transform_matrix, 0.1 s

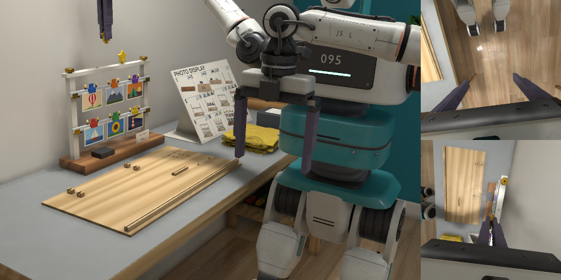R 130 -727 419, 0 0 -100, -1 -100 0, 8. L 440 -5 262, 0 0 -100, 0 100 0, 128. Base. Camera 1223 326 574, -81 -49 -31, -52 85 3
right matrix: 1.000 -0.007 -0.003 0.130 -0.007 -1.000 -0.001 -0.727 -0.003 0.001 -1.000 0.419; gripper: 0.008
left matrix: -1.000 0.000 0.000 0.440 0.000 1.000 0.000 -0.005 0.000 0.000 -1.000 0.262; gripper: 0.128
base: 0.000 0.000 0.000

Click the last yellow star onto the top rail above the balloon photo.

right matrix: 1.000 -0.007 -0.003 0.129 -0.007 -1.000 -0.001 -0.730 -0.003 0.001 -1.000 0.415; gripper: 0.000
left matrix: -1.000 -0.001 0.000 0.440 -0.001 1.000 0.000 -0.005 0.000 0.000 -1.000 0.262
